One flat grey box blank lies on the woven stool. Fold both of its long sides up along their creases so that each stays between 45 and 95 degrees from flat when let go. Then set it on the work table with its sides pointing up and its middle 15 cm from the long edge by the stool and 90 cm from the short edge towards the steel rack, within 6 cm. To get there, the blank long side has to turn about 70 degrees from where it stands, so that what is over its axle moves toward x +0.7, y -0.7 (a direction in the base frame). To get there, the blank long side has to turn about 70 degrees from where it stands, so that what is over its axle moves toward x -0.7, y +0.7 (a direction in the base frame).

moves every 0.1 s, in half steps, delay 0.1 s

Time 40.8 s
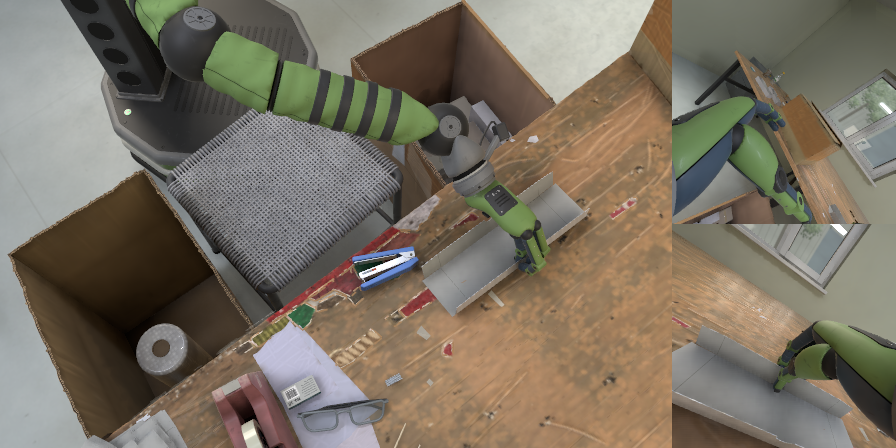C565 R555749348525591468554459426001t515536646i523552643m506552643e437681407 L552706552523509403403500477118t515527641i523390644m506390644e482621630

Rt500494501i499503500m500503500
Rt500493501
Rt500493500
R498498501t500488500i501502500m500502500
R500486498t500482500i501506501m500506501
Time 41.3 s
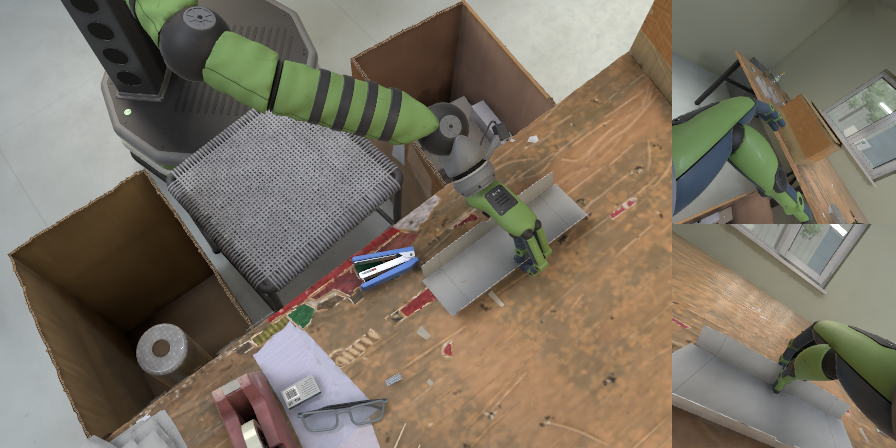C565 R555749348525591468554459426007t515534647i522556643m506556643e437681407 L552706552523509403403500477118t515527641i523390644m506390644e482621630

R503468495i501503501m500503501
R503438495496500499500t500481498i500507500m500507500
R500408498493500496500t500492499i500505500m500505500e488456491
R492388508490500491500t500495500i500510500m500510500e474444481
R483380521488500489500t500499500i500506500m500506500e460438476
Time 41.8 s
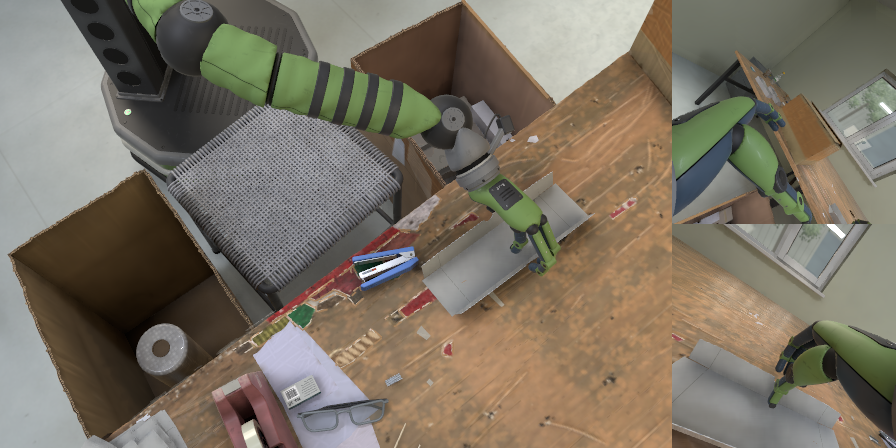C565 R556741347526591466554458427035t515514646i523564644m506564643e436676407 L552706552523509403403500477118t515527641i523390644m506390644e482621630

R471384536484500488500t500495499i500509500m500509500e446430475
R462392549484500488500t500498500i500504500m500504500e444438475
R460412550484500488500t500492499i500508500m500508500
R465430543488500491500t500488498i500511500m500511500
R479458528t500484497i500516500m500516500
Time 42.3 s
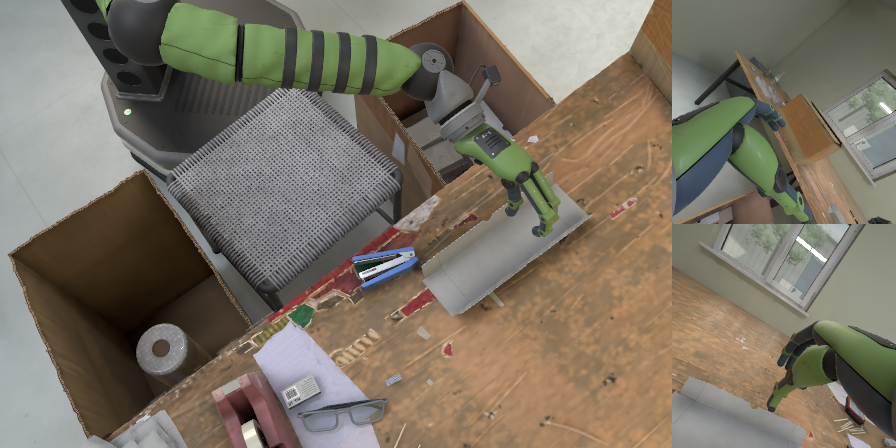C565 R551717354533584457549446432051t515509646i523575644m506575644e424663401 L552706552522509403403500477118t515527641i523390644m506390644e482621630

R491478514t500487498
Ri500506500m500506500
Rt500496499i500501500
hold
hold
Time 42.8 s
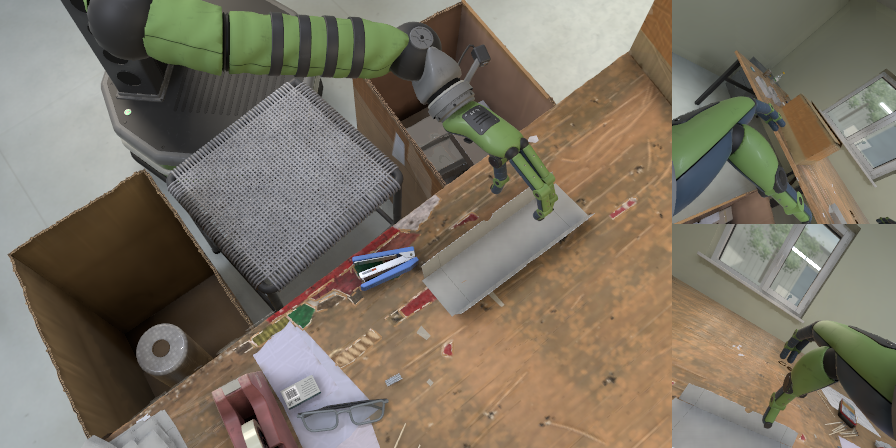C565 R548712357535582454548443434084t515491643i523590644m506591644e421659400 L552706552523509403403500477118t515527641i523390644m506390644e483621630

hold
R497496503
hold
hold
hold
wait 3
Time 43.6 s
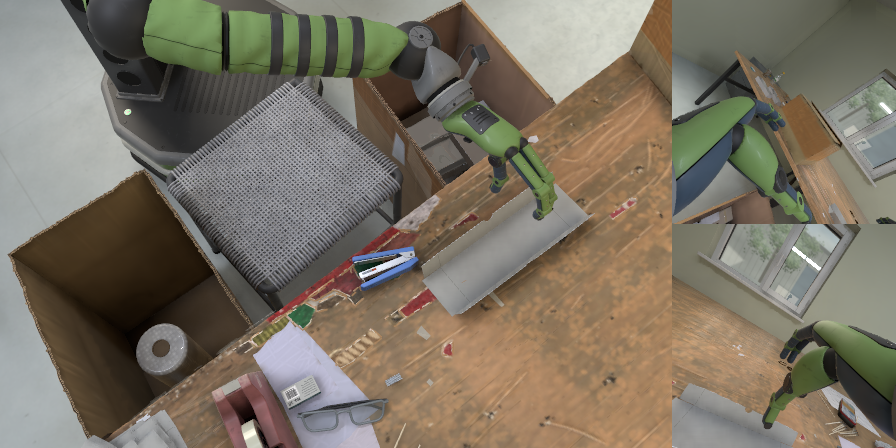C565 R548712357535582454549443434084t515491643i523590644m506591644e421659400 L552706552523509403403500477118t515527641i523390644m506390644e482621630

hold
hold
hold
hold
hold
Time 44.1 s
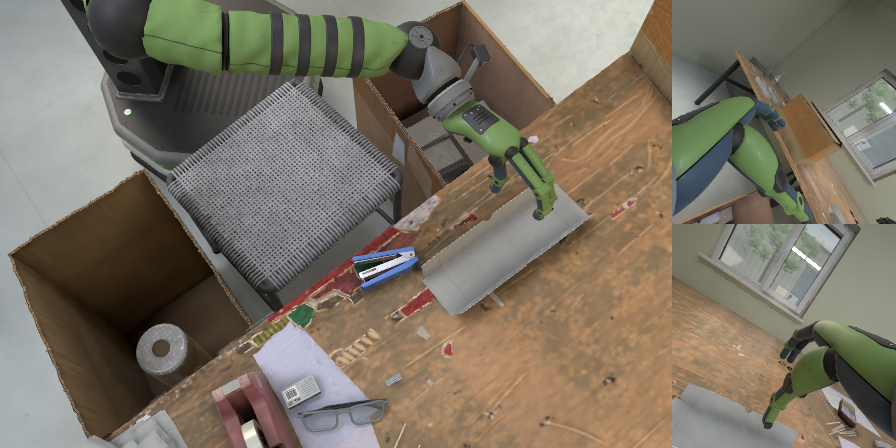C565 R548712357535582454549443434084t515491643i523590644m506591644e421659400 L552706552523509403403500477118t515527641i523390644m506390644e482621630

done
